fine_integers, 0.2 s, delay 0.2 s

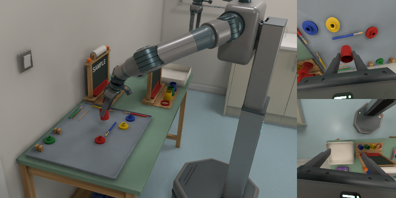R 423 -384 1190, 1 0 -100, 0 100 0, 128. L 609 453 859, 34 9 -94, -15 99 4, 48. Base. Camera -208 1606 1671, 38 -80 -46, -89 -46 6
42302,-38371,119009,10,31365,-55,12800,60875,45252,85886,-2043,27844,884,4843,0,0,0

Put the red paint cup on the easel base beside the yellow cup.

42333,-38405,118984,10,31354,-58,12800,55036,31546,85928,3642,28037,-723,4569,7,-14,-2
